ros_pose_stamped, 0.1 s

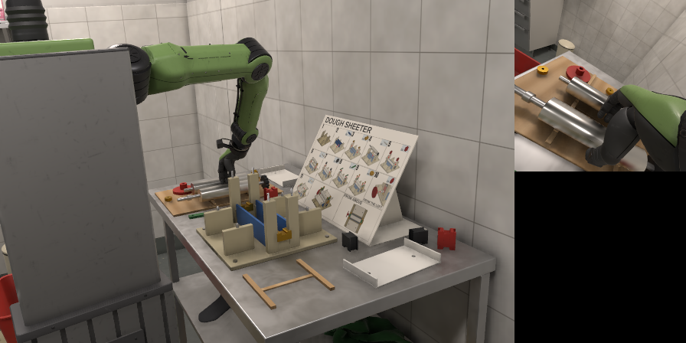R 405 -558 60, 1 8 -100, 99 -13 0, 55, tips 15 12 124, 21 82 125, 4 82 125, -12 82 121. Base. Camera -917 122 533, 82 -50 -28, -53 -84 -6
pose: {position: {x: 0.4054, y: -0.5583, z: 0.0604}, orientation: {x: -0.751, y: -0.659, z: -0.031, w: 0.028}}
gripper: {position: 0.0553}
thumb: {thumb_x: 0.0153, thumb_y: 0.0120, thumb_z: 0.1238}
index: {index_x: 0.0208, index_y: 0.0823, index_z: 0.1251}
middle: {middle_x: 0.0037, middle_y: 0.0824, middle_z: 0.1252}
ring: {ring_x: -0.0122, ring_y: 0.0824, ring_z: 0.1212}
base: {forward: 0.0000, left: 0.0000, turn_left: 0.000}

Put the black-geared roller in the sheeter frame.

pose: {position: {x: 0.4056, y: -0.5592, z: 0.0330}, orientation: {x: -0.751, y: -0.659, z: -0.031, w: 0.027}}
gripper: {position: 0.0555}
thumb: {thumb_x: 0.0154, thumb_y: 0.0117, thumb_z: 0.1238}
index: {index_x: 0.0207, index_y: 0.0825, index_z: 0.1251}
middle: {middle_x: 0.0038, middle_y: 0.0826, middle_z: 0.1253}
ring: {ring_x: -0.0122, ring_y: 0.0826, ring_z: 0.1212}
base: {forward: -0.0001, left: 0.0000, turn_left: 0.000}
